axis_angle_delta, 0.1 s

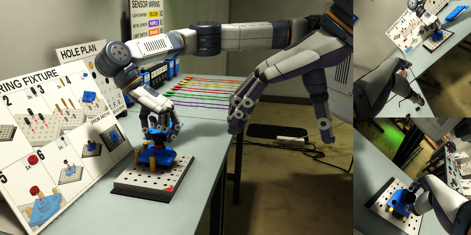R 558 -26 97, 0 2 -100, -96 27 1, 40, tips 15 19 124, 24 74 125, 6 74 125, -10 40 66, -21 39 59. L 397 339 252, 0 0 -100, -87 50 0, 96, tips 15 12 123, 21 -106 124, 4 -106 125, -13 -107 122, -28 -104 102. Base. Camera 574 743 415, -7 -94 -33, -100 8 -1

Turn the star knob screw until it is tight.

right position: 0.1 0.0 0.1; rotation: -0.06 -0.02 1.00 18.0; gripper: 4.1; thumb: 0.0 0.0 0.0; index: 0.0 0.0 0.0; ring: 0.0 0.0 0.0; little: 0.0 0.0 0.0
left position: 0.0 0.0 0.0; rotation: -0.85 -0.50 -0.15 0.1
base: 0.0 0.0 0.0
